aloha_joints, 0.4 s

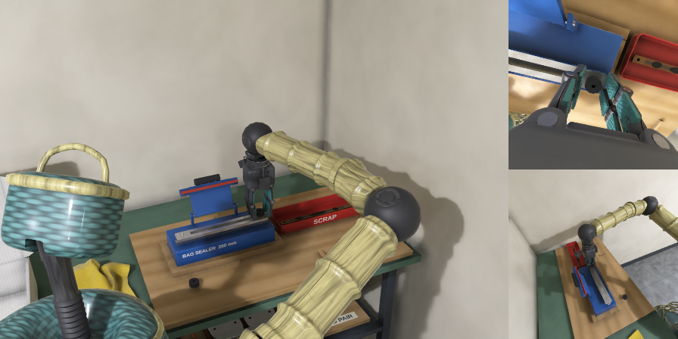R joints 117 33 74 93 113 88 19, 776 -91 954, 1 1 -100, 61 -79 -1, 36. Torso joints 435. Camera -472 -502 1777, 84 28 -47, 30 -95 -3
[2.045, 0.573, 1.294, 1.618, 1.965, 1.536, 0.324, 0.32, 0.435]

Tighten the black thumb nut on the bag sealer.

[1.983, 0.584, 1.384, 1.617, 1.911, 1.592, -0.512, 0.33, 0.435]
